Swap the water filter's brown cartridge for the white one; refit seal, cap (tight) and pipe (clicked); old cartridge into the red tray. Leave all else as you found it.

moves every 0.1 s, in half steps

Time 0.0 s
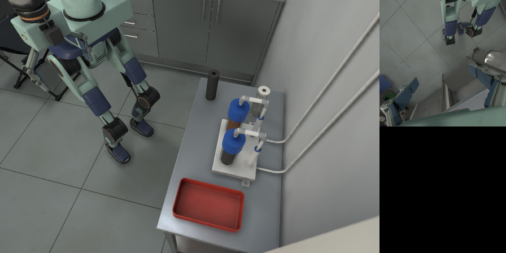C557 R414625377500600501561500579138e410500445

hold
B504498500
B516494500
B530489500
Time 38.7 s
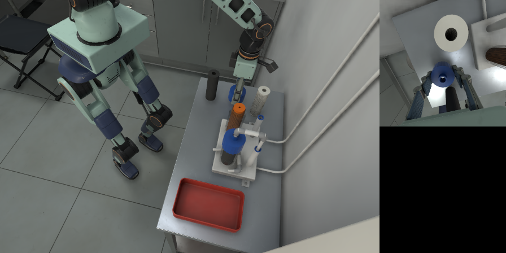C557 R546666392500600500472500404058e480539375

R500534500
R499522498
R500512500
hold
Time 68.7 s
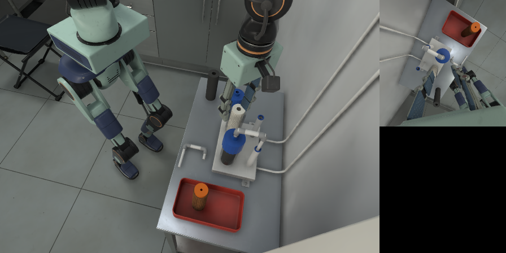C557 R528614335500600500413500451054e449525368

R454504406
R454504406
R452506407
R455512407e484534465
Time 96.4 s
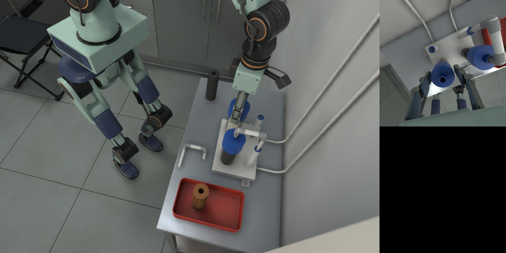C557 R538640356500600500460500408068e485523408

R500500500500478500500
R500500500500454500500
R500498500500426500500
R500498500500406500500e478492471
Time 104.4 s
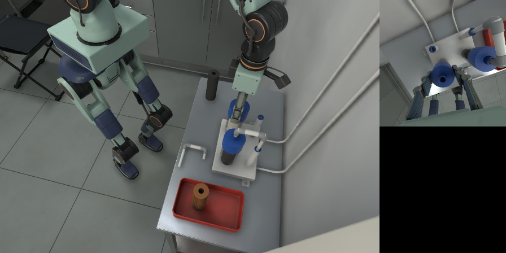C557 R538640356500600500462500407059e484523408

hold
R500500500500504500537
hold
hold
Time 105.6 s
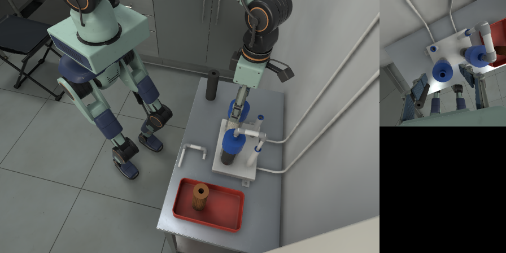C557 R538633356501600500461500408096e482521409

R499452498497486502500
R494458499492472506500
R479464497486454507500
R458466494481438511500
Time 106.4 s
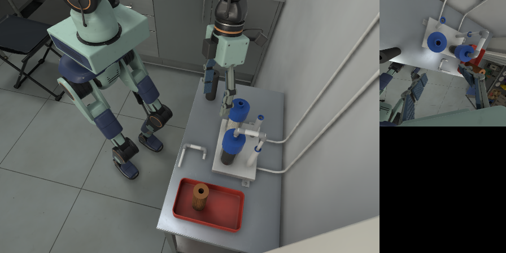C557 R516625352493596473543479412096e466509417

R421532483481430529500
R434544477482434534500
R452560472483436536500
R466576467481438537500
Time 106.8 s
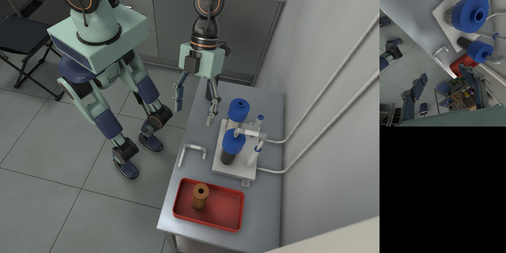C557 R503636347488589456584486448096e465509419

R485588467481448537500
R499596469479460533500
R512594475478476522500e626600548
R519582482479488512500e610608557
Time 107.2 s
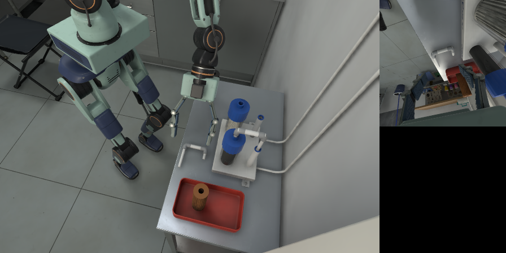C557 R503656341484579440596500474096e490525425

R517558489483498507500
R513536494489500502500
R507518496494500499500
hold
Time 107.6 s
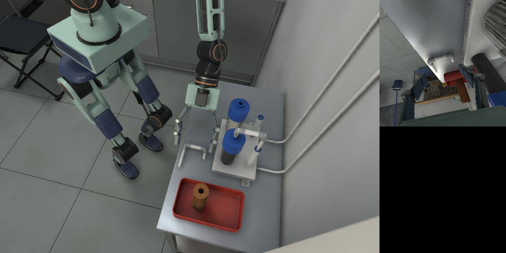C557 R505663339482574435597500474096e501539432

hold
hold
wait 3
R504510502
R507522503
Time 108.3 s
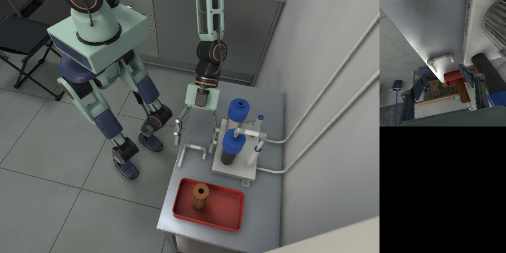C557 R505664339483574435597500474096e502540433

R506528501
R503528501
R501524502
R500520500
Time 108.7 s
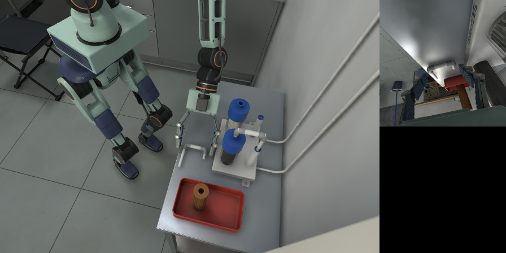C557 R506670340483574435597500474096e505546434

R500512500
hold
hold
hold
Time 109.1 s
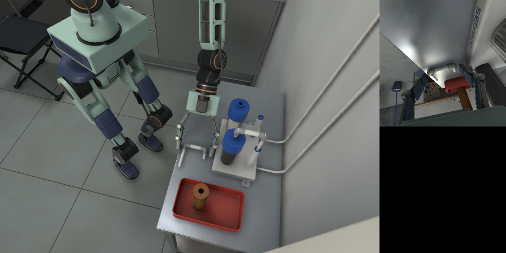C557 R506671340483574435597500474096e506547434

R500500500500502500460
R500500500500502500460
R500500500500500500460
R500500500500500500460
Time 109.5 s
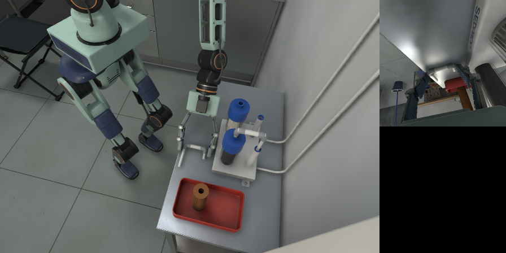C557 R506671340482574435596500474084e506547434

R500500500500500500490
R500500500500500500490
R500500500500500500490
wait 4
R500486500
R498468501500498500500
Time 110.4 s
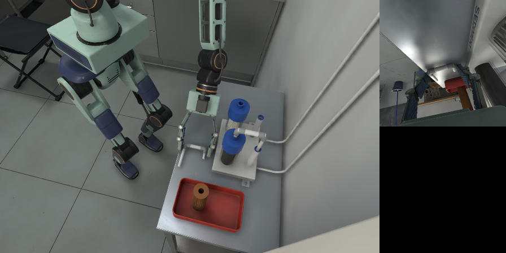C557 R506670340482574435596500474083e505546434

R498450504501490509500
R499436506503480519500
R503424512507462536500
R504416517511446548500
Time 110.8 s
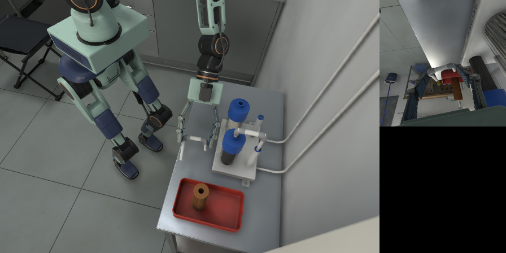C557 R506657341482573434598515490083e496532432

R509412521511440555500
R512416521512440557500
R517420522511440560500
R522422522511440560500
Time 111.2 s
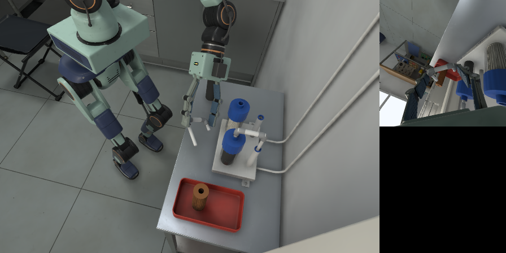C557 R509638346483572433576553537083e480517426

R526428524512442557500
R531432525512440557500
R534434526511438560500
R537438526511440560500
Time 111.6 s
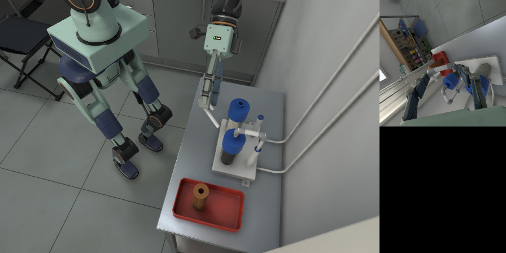C557 R515622351483571431524571567083e470511425

R538438528512440562500
R538438525512440562500
R542444523512440562500
R545452518511440560500
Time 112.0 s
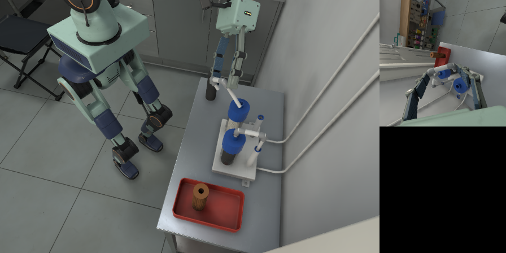C557 R524609357482569430460560570083e467509424

R555462511511440560500
R564474506512442562500
R574494496511444560500
R577514489511446555500
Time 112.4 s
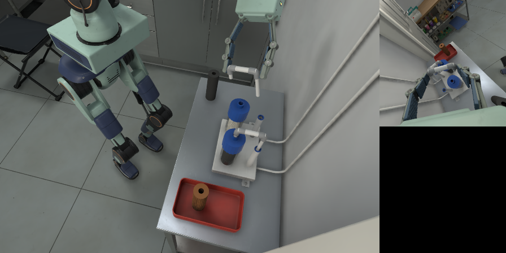C557 R537603358481568429415524546083e475513422

R562538488508458540500
R539554491505472526500
R521564496502484513500
R508568497
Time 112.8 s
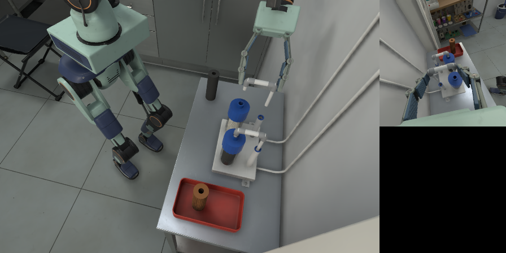C557 R547614356481567428404501526083e486522419

R502556499500498500500
R500538500
R500518500
hold
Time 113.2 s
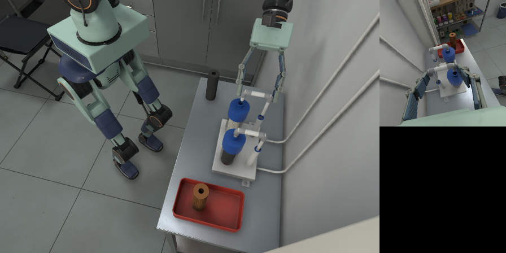C557 R547623356482567428403501525083e489525419

hold
hold
hold
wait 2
R499506503
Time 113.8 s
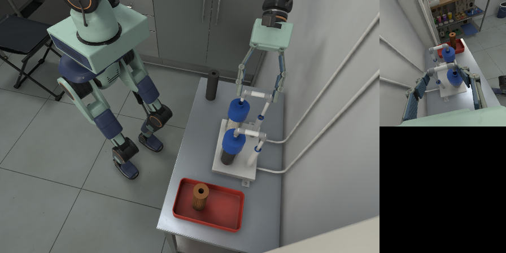C557 R547623356482567428403501525083e489525419

R501512504
R502514503500502500500
R501514502
R500514500503500501500
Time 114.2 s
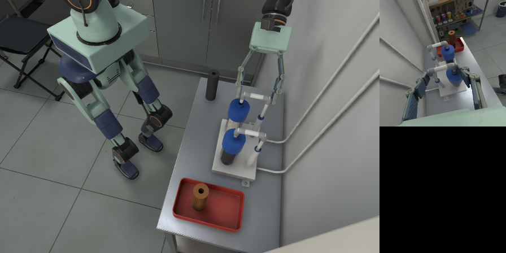C557 R548626357481567428404501526083e491527419

R500514500
R500512500
R500510500
R500506500
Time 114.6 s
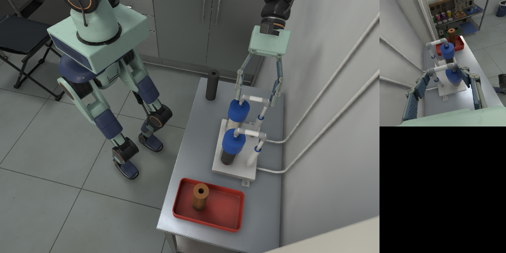C557 R548628357481568429403500526083e492528419

hold
hold
R500500500500500500516
hold
hold
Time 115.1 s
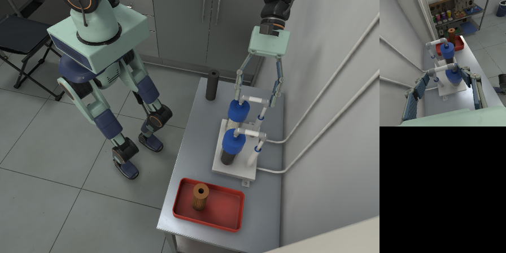C557 R548628357481568429403500526090e492528419

hold
R501498502
R502490511
R506480523
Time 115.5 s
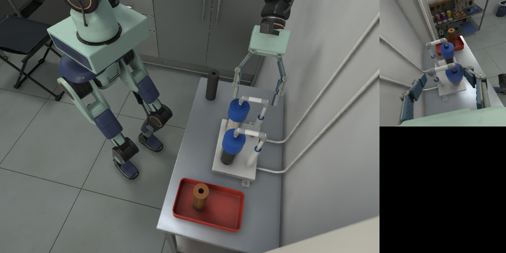C557 R548628357481568429403500526100e492527419

R509466535501500497500
R509456539504502495500
R506452527515508490500
R504456509524516482500
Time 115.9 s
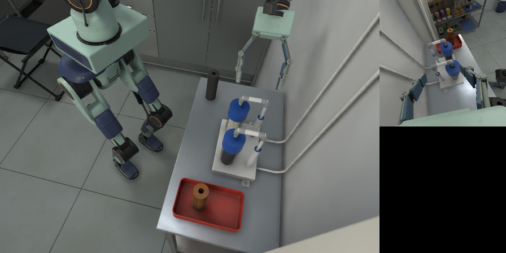C557 R550619365483572433404503528100e487523421

R503464493526526473500
R503468491525534469500
R504476485522546464500
R504484478521554462500
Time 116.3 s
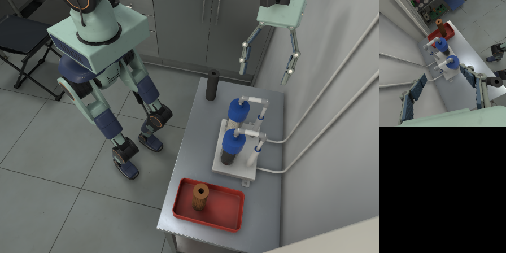C557 R550612363486586451418518554100e480518415

R507490471518562462500
R508492468516568463500
R507496471517570467500
R509498470518574469500
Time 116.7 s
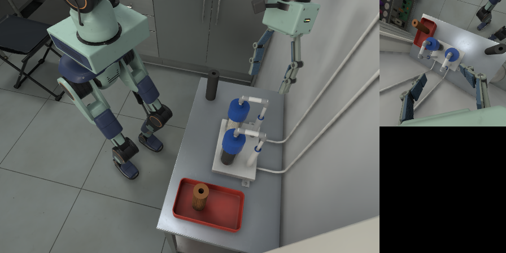C557 R552610357491594468461526588100e479519409

R507500471518572473500
R507506474522566478500
R505516482525554483500
R503526491527542487500
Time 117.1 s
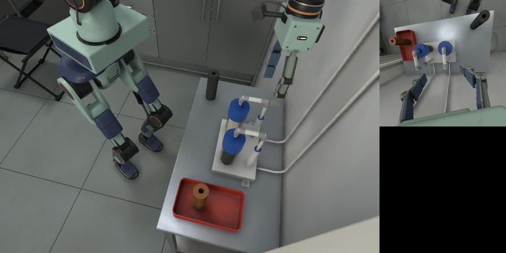C557 R553612351496599487513513598100e481522401

R501526497522524490500
R500520500516512494500
R500510500508504497500
hold
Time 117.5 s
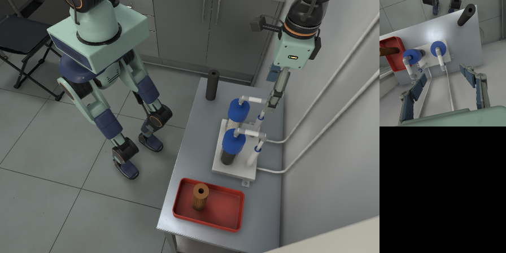C557 R554616351500600500526500597100e481524396

hold
hold
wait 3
R500510500500500500460
R499520503500500500460
